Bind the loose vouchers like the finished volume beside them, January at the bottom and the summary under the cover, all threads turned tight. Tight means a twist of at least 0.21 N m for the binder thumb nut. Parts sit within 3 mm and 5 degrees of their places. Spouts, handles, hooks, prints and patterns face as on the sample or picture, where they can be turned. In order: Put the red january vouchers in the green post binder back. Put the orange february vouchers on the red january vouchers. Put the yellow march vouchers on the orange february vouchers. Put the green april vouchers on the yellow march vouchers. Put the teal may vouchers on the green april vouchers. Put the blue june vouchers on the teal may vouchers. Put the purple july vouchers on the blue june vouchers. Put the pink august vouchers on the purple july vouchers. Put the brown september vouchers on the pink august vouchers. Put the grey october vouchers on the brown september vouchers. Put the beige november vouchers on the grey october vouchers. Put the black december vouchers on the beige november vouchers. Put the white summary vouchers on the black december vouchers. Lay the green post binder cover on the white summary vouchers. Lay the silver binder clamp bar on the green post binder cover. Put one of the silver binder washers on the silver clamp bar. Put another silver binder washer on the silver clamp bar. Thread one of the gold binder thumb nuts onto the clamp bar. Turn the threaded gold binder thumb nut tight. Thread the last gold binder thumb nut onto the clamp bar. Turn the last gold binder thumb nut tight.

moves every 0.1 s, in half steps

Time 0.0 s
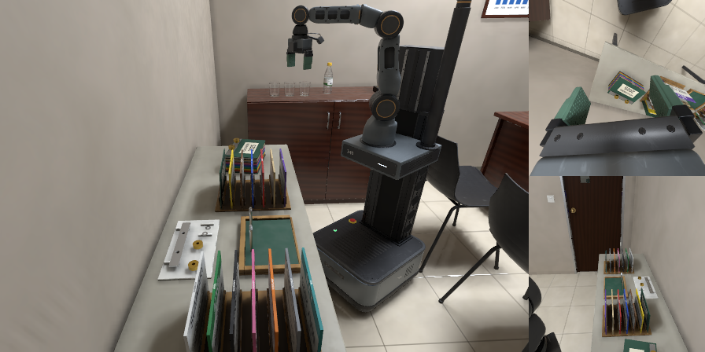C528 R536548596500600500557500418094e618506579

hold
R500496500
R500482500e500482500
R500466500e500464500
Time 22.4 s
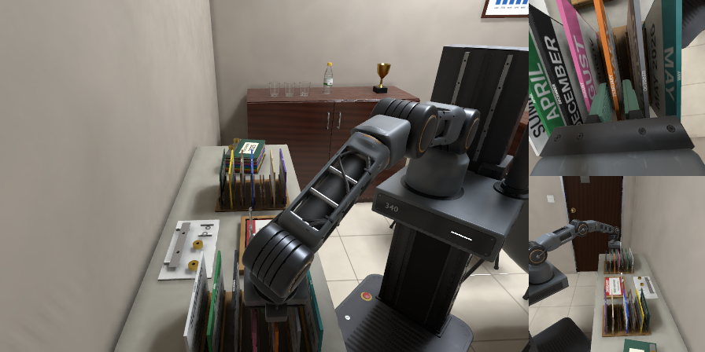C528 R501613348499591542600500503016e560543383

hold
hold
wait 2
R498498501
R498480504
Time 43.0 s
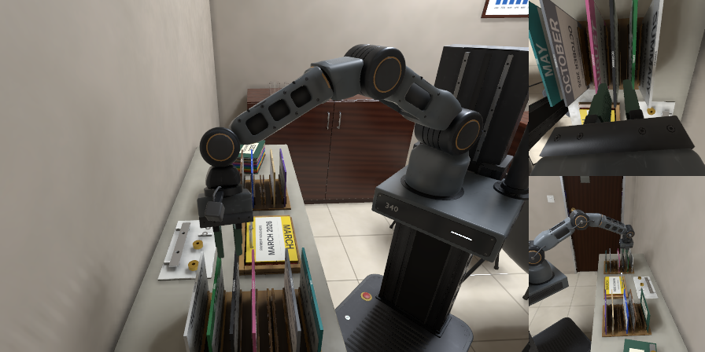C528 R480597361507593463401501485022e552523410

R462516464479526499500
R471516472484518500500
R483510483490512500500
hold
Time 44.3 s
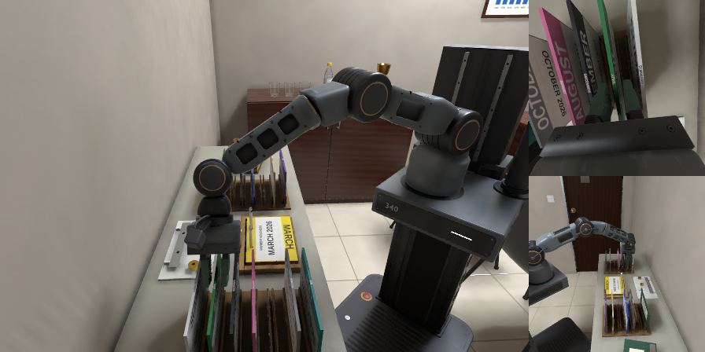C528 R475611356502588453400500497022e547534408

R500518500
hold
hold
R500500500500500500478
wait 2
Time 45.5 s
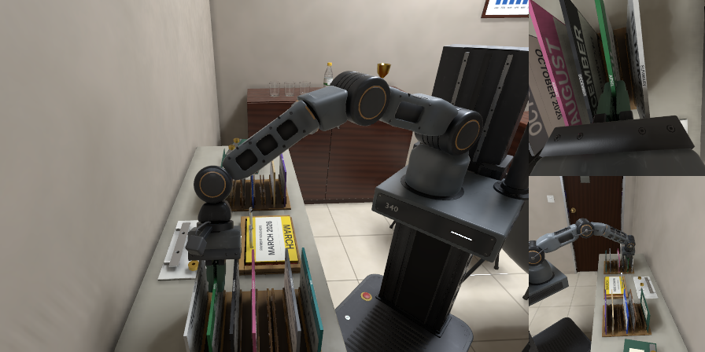C528 R475613356502588453400500497005e546535408

R499478506
R500456513
R499426521
R500406526
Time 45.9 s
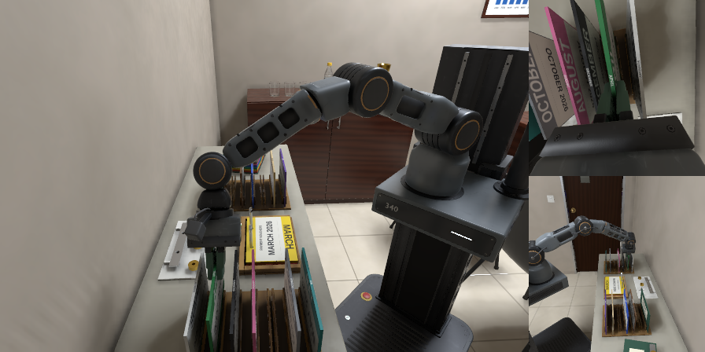C528 R475605358501588453400500497005e548530410

R500392528
R501392533
R504402546498500507500
R512424562498500517500
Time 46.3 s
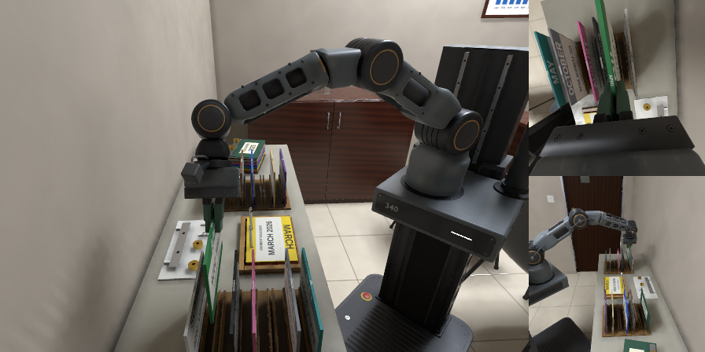C528 R475583366500588453400498497005e553518415

R522460583499500527500
R530494597500500534500
R533514603499500537500
R533520603501500538500
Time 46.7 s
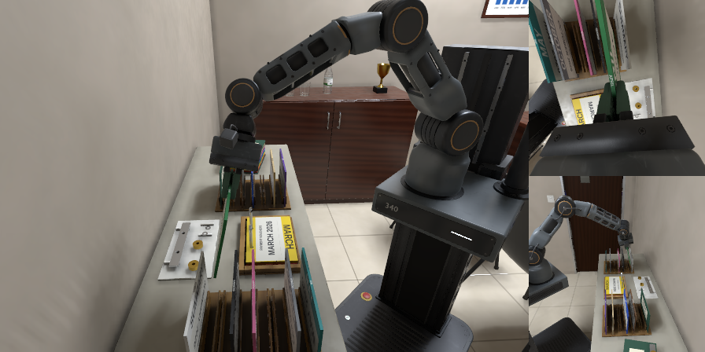C528 R480579385479585452403475497005e566501425

R531524601501500538500
R532526598501498538500
R532528593499498537500
R532530585499500537500
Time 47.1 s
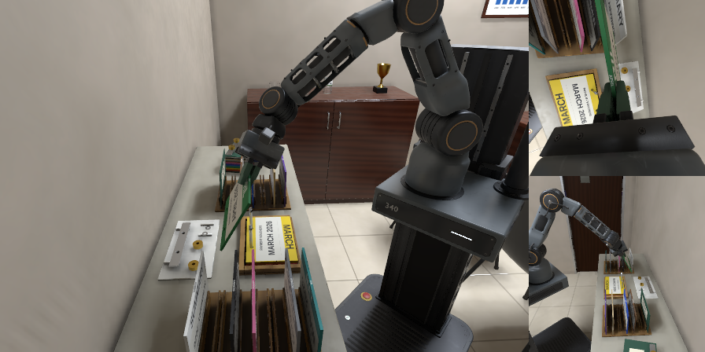C528 R487584405457576451414449497005e576494434

R531530573499500537500
R533532559499498537500
R536532543499498540500
R537536532499500543500
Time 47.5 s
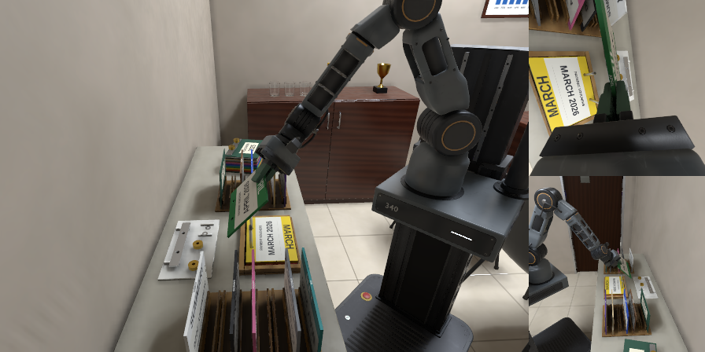C528 R495591418438561450430428498005e577493439

R538536521500502541500
R537540514499500540500
R536540512499500540500
R534542513499500540500
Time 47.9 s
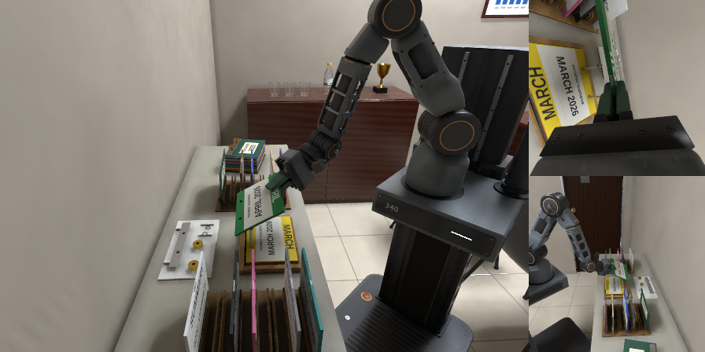C528 R503599422423540450454411499005e568499443

R533540512499500540500
R530540509499500537500
R524532507499500530500
R515522506499500521500
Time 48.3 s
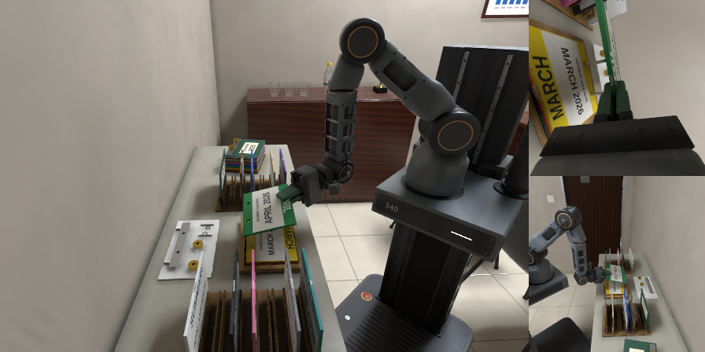C528 R509607424415520451478402499005e554513448

R507510502500500513500
R503504500499500506500
hold
hold
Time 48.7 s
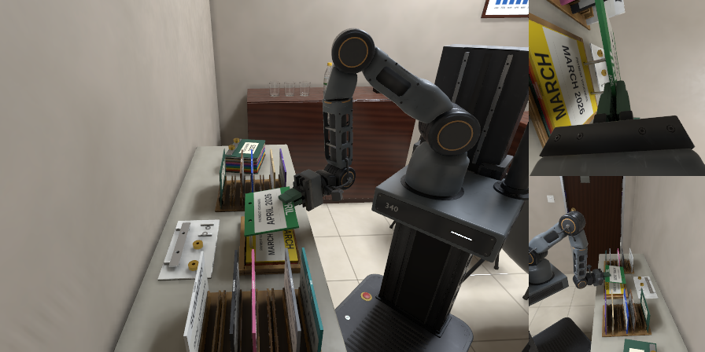C528 R510609424414515451484401499005e552517449

R500506500
R501512502
R501516502500502503500
R500518503
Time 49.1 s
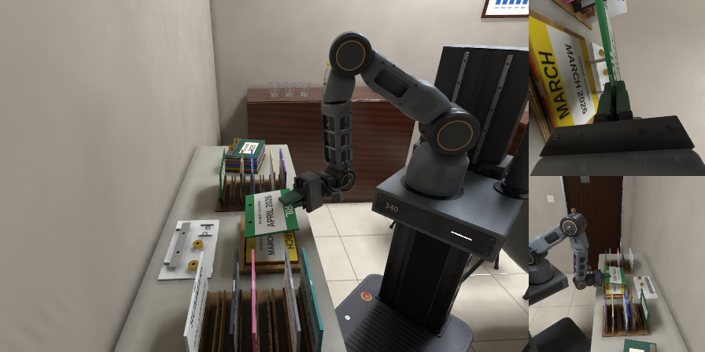C528 R510611425414514451484401499005e550519449

R500530500500500500500
R500544500
R500558500500500497500
R500564500
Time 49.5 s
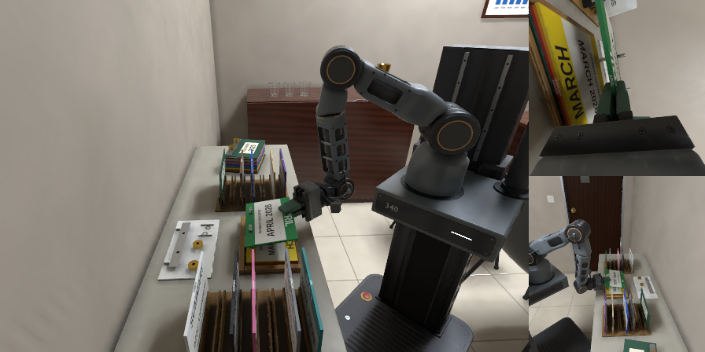C528 R510620425414515451484401499005e545528450

R500554500
R500536500
R500516500
hold
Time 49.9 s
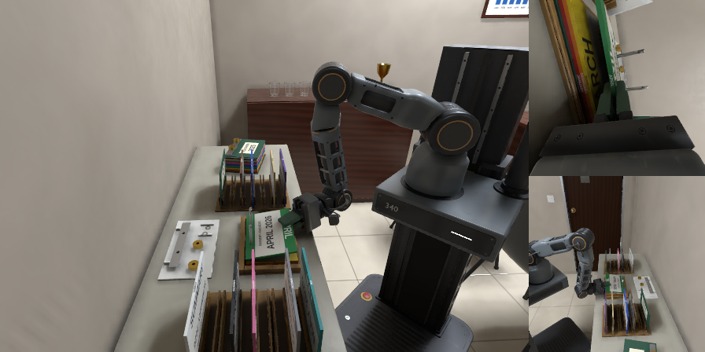C528 R510628425414515451483401499005e542536451

R500500500
hold
R500500500499500498510
R500500500499500498509
R500498500500500500500
hold
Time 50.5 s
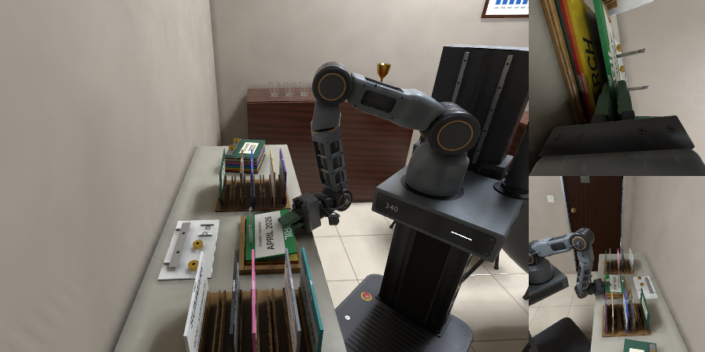C528 R510628425414516451482402499013e542536451

hold
hold
R504500502
R518500509
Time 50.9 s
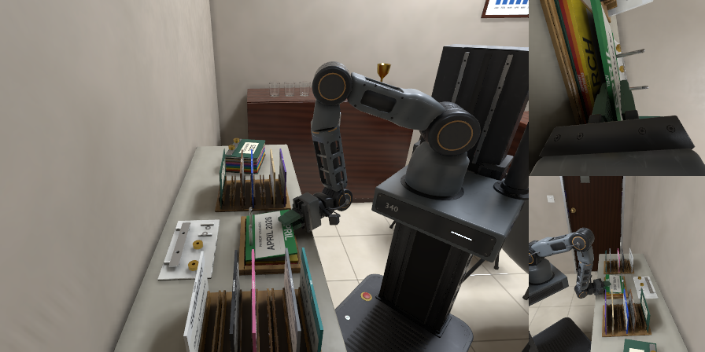C528 R511628425414515451483402499014e542536451

R534500516
R548500523
R550492523500500497508
R532464507498496488500
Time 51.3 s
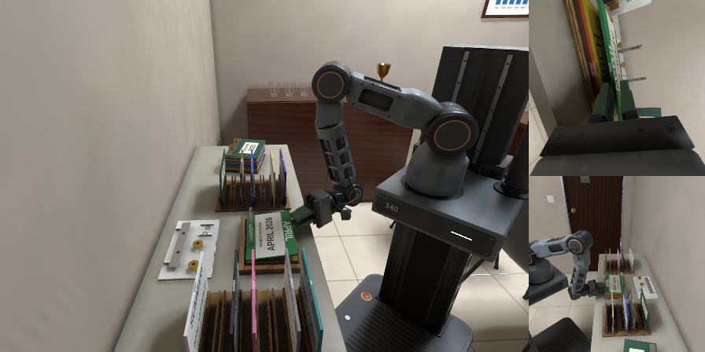C528 R520627429414517451481402499014e543537458

R507436486497492477500
R489430462496490467500
R481436448498490463500
R479442443498490463500
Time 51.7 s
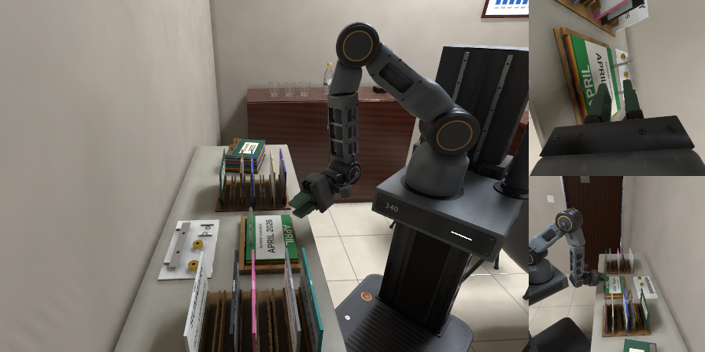C528 R518613421424535445458409500022e554513450

R479442443495490463500
R480444441495490463500
R480446441497490461500
R484452440498492460500
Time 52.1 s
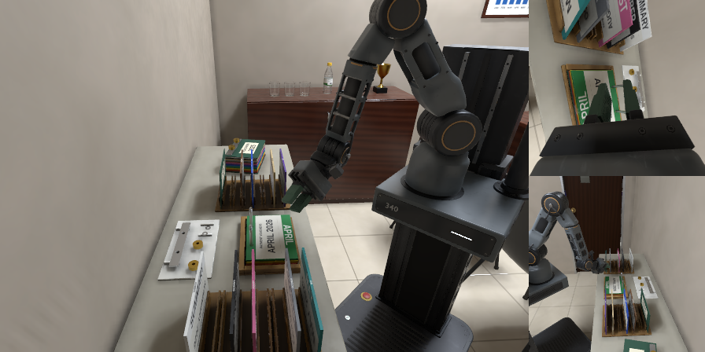C528 R513601409440552439435424498022e571497439

R488456438498494460500
R492464434501496460500
R495472431504496461500
R500480428504498461500
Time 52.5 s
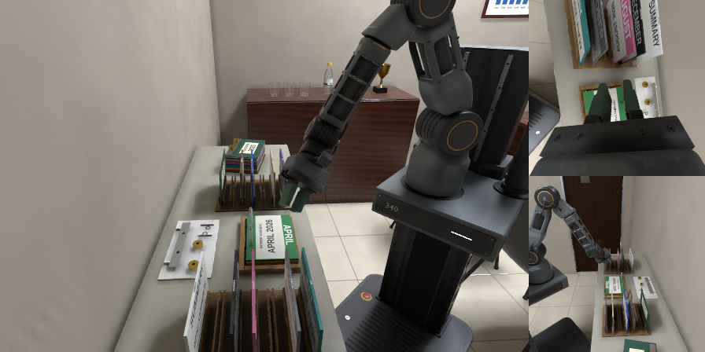C528 R512594395460567438417445495022e580491433

R504488427507502461500
R510498424509504461500
R514506423511504463500
R517510424512504461500
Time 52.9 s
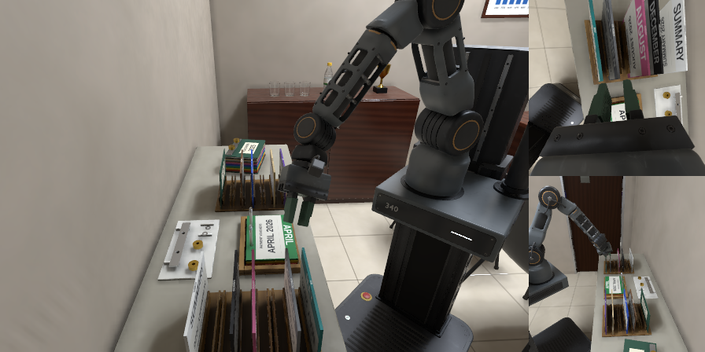C528 R514594379478580444405470494022e580492426

R517512424512506461500
R518516421512506464500
R519522419512506467500
R515522433508504475500
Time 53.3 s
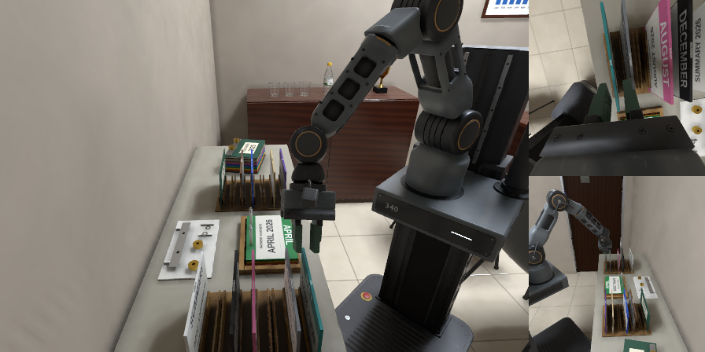C528 R518598362497588452400495496022e576497416

R510518453504502483500
R505510475501502492500
hold
hold
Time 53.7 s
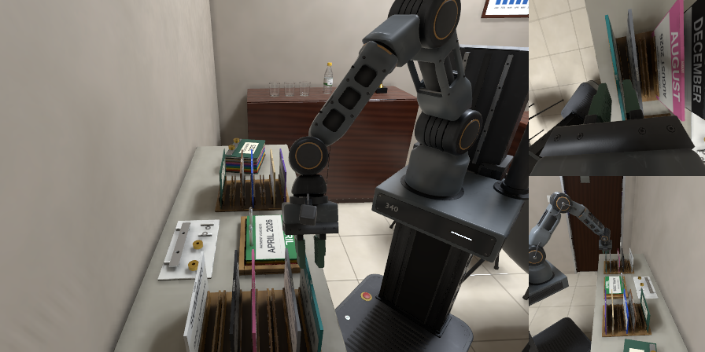C528 R519600357502588453400500497022e573500412

hold
hold
R500516500
R500534500
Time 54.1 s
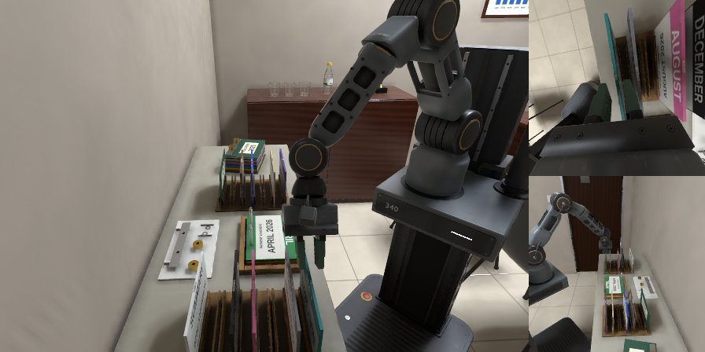C528 R519602357502588453400500497022e573500412

R500548500
R500550500
R500542500
R500532500
